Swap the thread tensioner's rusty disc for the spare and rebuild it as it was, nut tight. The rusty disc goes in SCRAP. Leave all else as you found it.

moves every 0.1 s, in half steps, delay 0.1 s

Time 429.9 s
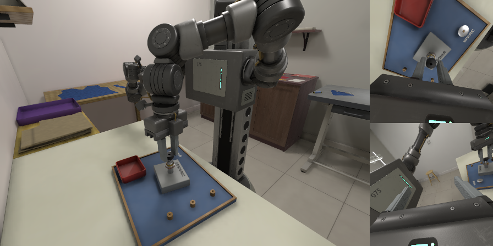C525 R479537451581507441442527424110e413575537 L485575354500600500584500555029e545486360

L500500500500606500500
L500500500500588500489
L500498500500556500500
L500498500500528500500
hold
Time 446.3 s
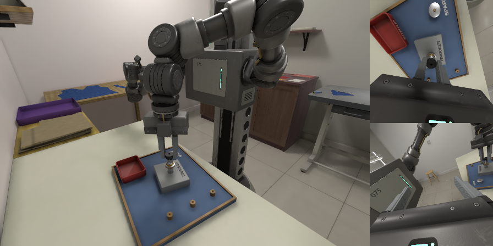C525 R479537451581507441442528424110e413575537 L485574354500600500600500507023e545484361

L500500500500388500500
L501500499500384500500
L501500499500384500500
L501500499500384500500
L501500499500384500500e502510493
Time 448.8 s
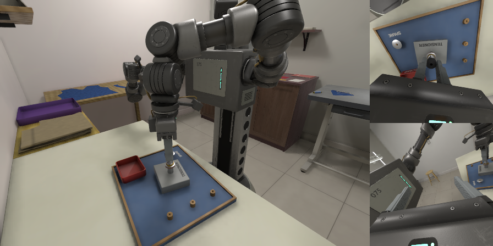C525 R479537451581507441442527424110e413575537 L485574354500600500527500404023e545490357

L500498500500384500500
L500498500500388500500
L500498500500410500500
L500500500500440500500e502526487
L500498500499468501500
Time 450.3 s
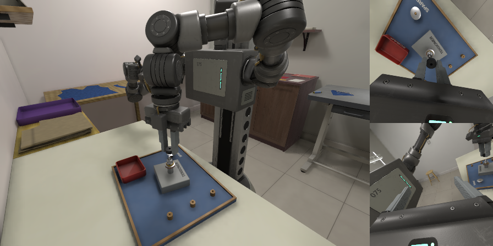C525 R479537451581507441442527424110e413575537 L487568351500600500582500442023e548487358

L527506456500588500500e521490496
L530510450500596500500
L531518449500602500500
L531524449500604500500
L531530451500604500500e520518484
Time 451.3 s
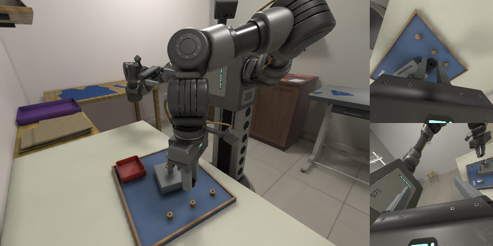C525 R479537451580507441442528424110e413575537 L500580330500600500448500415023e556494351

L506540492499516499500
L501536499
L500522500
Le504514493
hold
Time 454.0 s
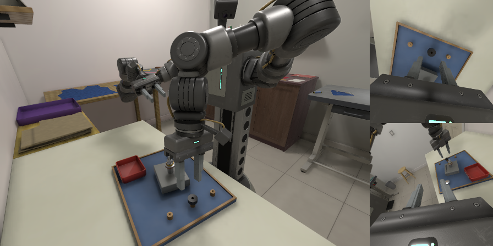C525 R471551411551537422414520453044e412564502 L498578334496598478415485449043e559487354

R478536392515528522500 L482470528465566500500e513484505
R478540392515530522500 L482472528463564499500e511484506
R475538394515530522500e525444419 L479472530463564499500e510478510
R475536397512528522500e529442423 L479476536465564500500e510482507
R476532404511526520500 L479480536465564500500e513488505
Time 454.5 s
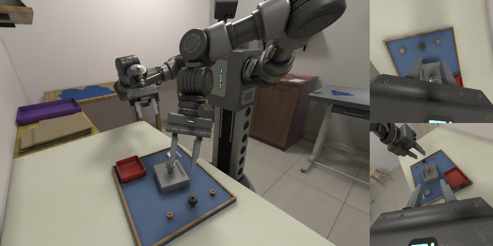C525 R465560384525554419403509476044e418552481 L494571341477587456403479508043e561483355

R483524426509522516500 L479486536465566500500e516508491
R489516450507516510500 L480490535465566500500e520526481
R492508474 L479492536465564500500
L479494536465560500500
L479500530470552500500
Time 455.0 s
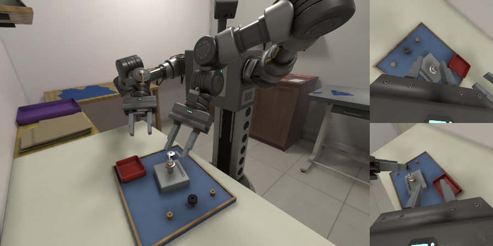C525 R462565371509560420401500489044e424548472 L489568350451573452423490563043e565487352

L482506522479542501500
L484516507487524501500
L486522497494512500500
L489516497
hold
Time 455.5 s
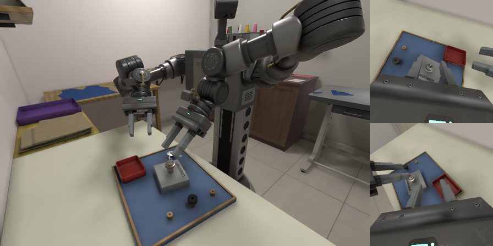C525 R462565371509560420401500489044e424548472 L484571353439566456441500581043e568494348

hold
hold
hold
L500510500500500500495
L500522500
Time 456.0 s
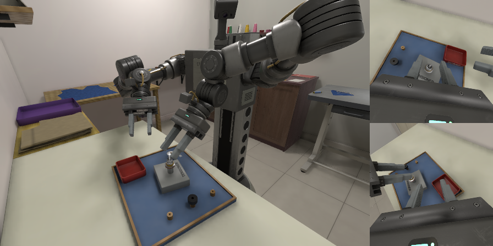C525 R462565371509560420401500489044e424548472 L484571353439566456441500581043e568495348

L500532500
L499534499
L500530500
L500524500
L501514501
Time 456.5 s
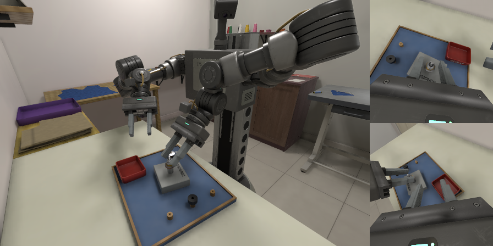C525 R462565371509560420401500489044e424548472 L484578352439566456441500581038e566500346

hold
hold
hold
L500500500500500500484
hold
hold
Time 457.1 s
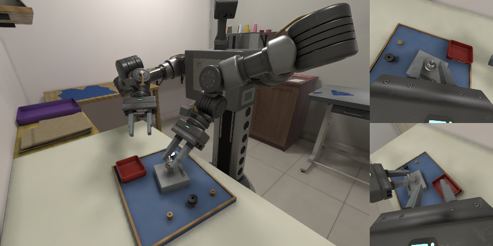C525 R462565371509560420401500489044e424548472 L484580353439566456441500581031e566501346

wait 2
L500500500500500500493
L500500500503500503504
L500498500508500506500
L500496500512500510500e536512491
L500494500514500509500
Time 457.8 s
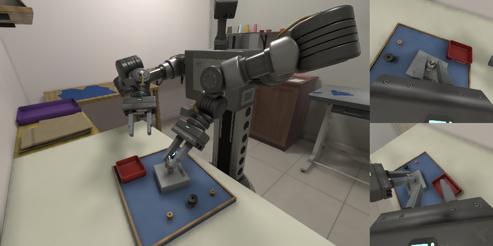C525 R462565371509560420401500489044e424548472 L484579353438566458441496581028e570503344

L500490500510500507500
L500488500501500501500
L499484501492500494500
L499478501485500490500
L499474501486500491500
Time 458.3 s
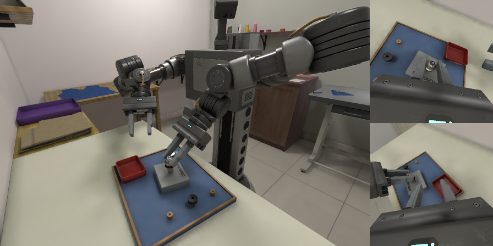C525 R462565371509560420401500489044e424548472 L484577352437566459441493581028e570500346

L501476501492500494500
L500484500
L501492499499500499500
hold
hold
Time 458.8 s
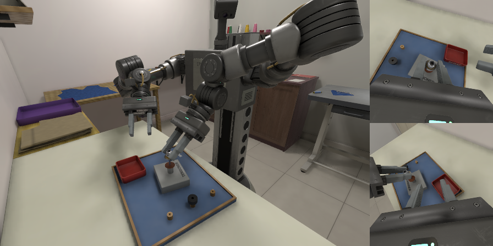C525 R462565371509560420401500489044e424548472 L484573352439566456441500581028e567495348

hold
L500490500
L500482500
L502474493
R503498500 L508476482
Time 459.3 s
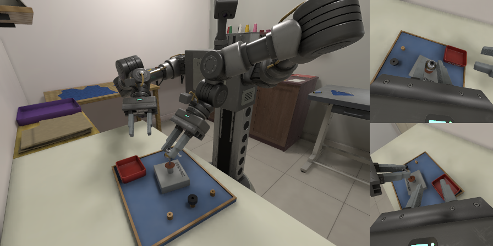C525 R462565371509560420401500489044e424548472 L484570352439566456441500581028e569494348

R510500493 L515482464
R522500482 L521492450
R542502466 L525500441
R562502452 L526502440
R575506443 L526500440e561526492
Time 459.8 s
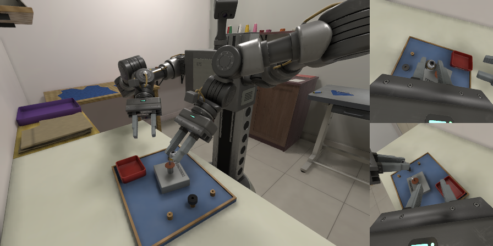C525 R469565365509560420401500489044e429547466 L489568340439566456441500581028e583499345

R577508442 L526500440
R570512446 L525498441
R558514454 L523498446
R538520470 L517498457
R517520486 L512500469
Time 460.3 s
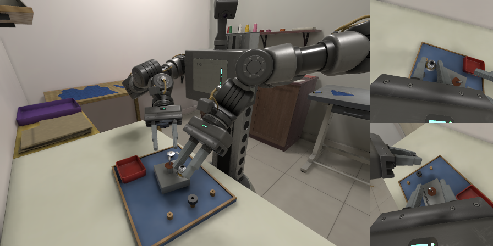C525 R485569352509560421401500489044e442546455 L495568327439566456441500581028e595505344

R504514499
R501506501500500500500 L500500497
hold
hold
hold
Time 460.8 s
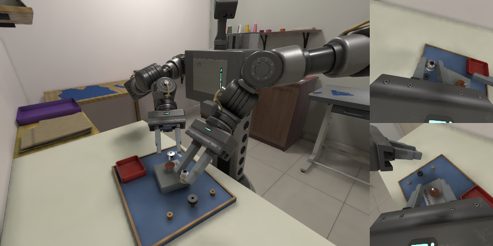C525 R486571352508560421401500490044e443547454 L495568325439566456441500581028e597506344

R499512501500500500494
R499524501
R500534500
R499536499
R500534500
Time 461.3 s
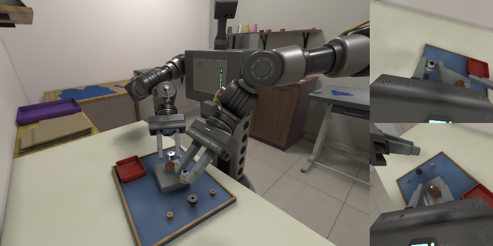C525 R486576352508560421401500489038e443551455 L495568325439566456441500581028e597506344

R499526501
R499514501
R499506501
hold
hold
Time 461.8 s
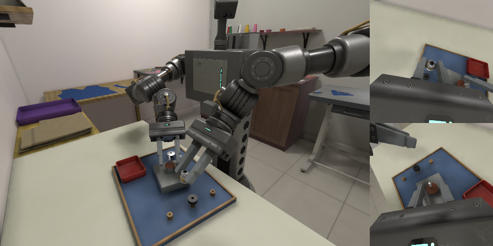C525 R486580352508560421401500489038e443554456 L495568325439566456441500581028e597506344

R500500500500500500484
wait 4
R500498500500500500492
hold
hold
hold
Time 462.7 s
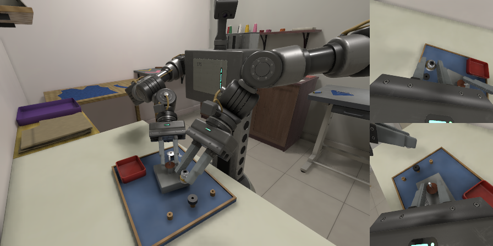C525 R486580352508560421401500489028e443553456 L495568325439566456441500581028e597506344

R500486500
R500470500
R501454501
R499450501500502500500
R484454504501510499500
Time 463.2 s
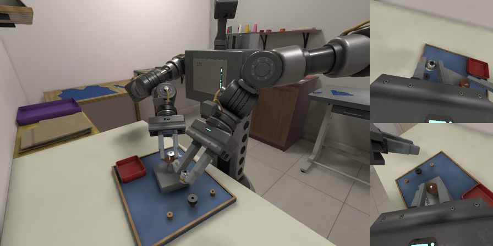C525 R486573352508560420401500490028e443549455 L495568325439566456441500581028e597506344

R470466506503520500500
R454482510504532499500
R444494511504538499500
R439506514504542499500
R439514514506542500500
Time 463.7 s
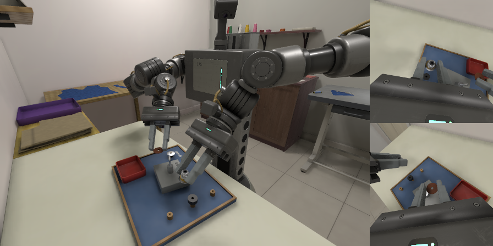C525 R475569354489562423401501515028e443544453 L495568325439566456441500581028e597506344

R437522515506542500500
R439526516506542500500
R439530516504544499500e519492488
R443532515506542497500e520476487
R441534516506542497500e520466487
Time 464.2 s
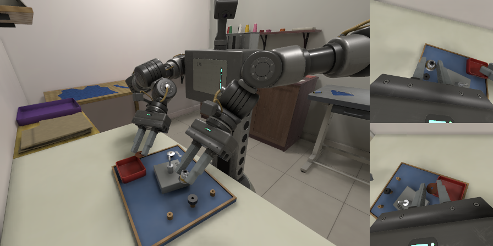C525 R460575358464566434413501549028e447542451 L495568325439566456441500581028e597506344

R443538518504540499500e519466488
R459540514503530500500
R476536506503518500500 L500498500
R491524503
hold
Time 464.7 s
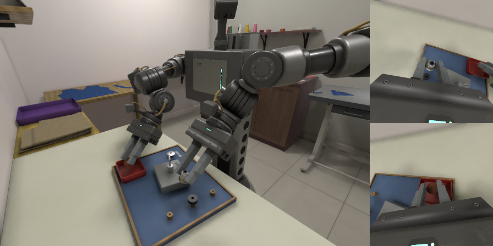C525 R451584360451568446426500567028e450539449 L495568325439566456441500581028e597506344

hold
hold
R500508500
R500516500
R499524501
R500528503
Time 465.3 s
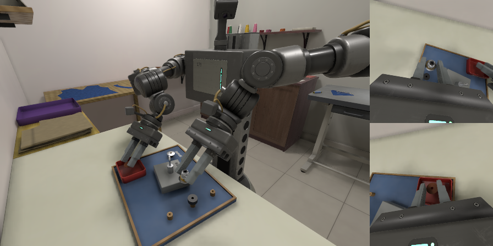C525 R451586360451568445426500567028e450541449 L495568325439566456441500581028e597506344

R501526501
R500520500
R500512500
R500506500500500500510
R500500500500500500506
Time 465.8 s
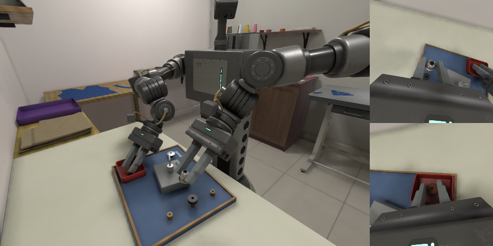C525 R451591360451568445426500567028e450543449 L495568325439566456441500581028e597506344

hold
hold
hold
hold
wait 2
R499484501
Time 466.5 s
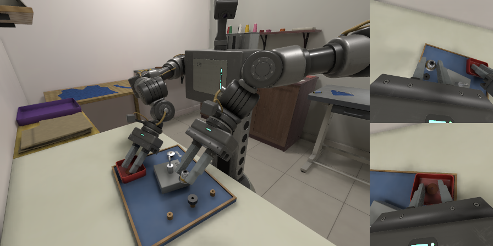C525 R451591360451568445426500567034e450543449 L495568325439566456441500581028e597506344

R501466501500498500500
R512448507499490501500
R528446515497482500504e473458509
R539462524497470500500e460452524
R550482530497462500500e447456531
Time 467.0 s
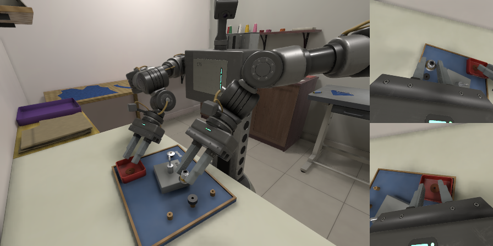C525 R455581363457567439419501558038e445535451 L495568325439566456441500581028e597506344

R555500536497458500500e445474538
R557502534496458501500e451490538
R558504536496458501500
R558502536496458501500
R558502536497458500500
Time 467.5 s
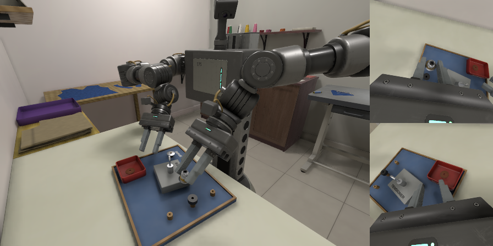C525 R469581371480564426404501526038e433534460 L495568325439566456441500581028e597506344

R558502536497456500500
R558504536496456501500
R555508536496460501500
R542516527497470500500
R525524515499482499500
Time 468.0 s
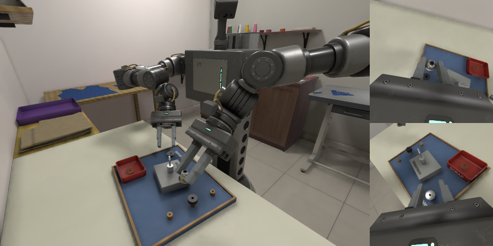C525 R483583380506562422400500492038e426540468 L495568325439566456441500581028e597506344

R511520506500492500500
hold
hold
hold
R500510500500500500497
R500520500500500500497
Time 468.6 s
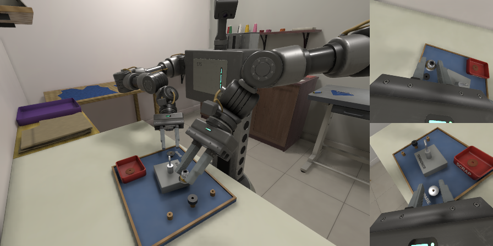C525 R484585380508562422401500490038e425543469 L495568325439566456441500581028e597506344

R499526501
R499522501
R500514500
hold
hold
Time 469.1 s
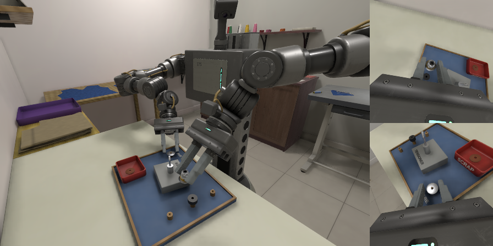C525 R484590380508562422401500490035e425546470 L495568325439566456441500581028e597506344

hold
R500500500500500500487
hold
hold
hold
hold
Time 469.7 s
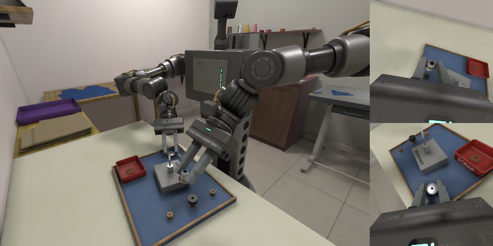C525 R484590380508562422401500490028e425547470 L495568325439566456441500581028e597506344

R500500500500500500492
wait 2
R499484501
R500464500
R500440497
R503426489
R504426466
R505434441
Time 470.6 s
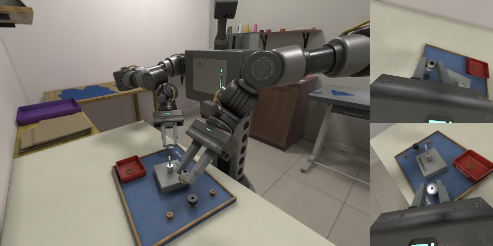C525 R484578379508561422401500490028e427535467 L495568325439566456441500581028e597506344

R506448415
R505460400
R507480400
R506494412
R503510442
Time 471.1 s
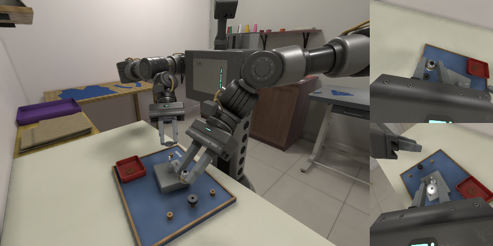C525 R486568357508562422401500490028e439529456 L495568325439566456441500581028e597506344

R501518472
R499518493
hold
hold
hold
